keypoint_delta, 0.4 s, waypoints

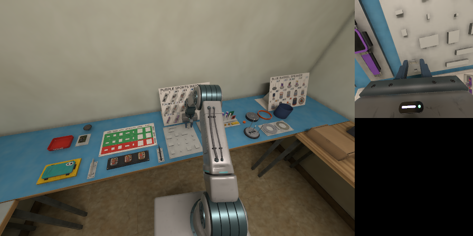R 90 744 673, 0 100 0, -99 0 -12, 31. Base. Camera 771, 0 70 72, 100 0 0

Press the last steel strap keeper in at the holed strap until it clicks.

R501506500499500500499500500 B500500500
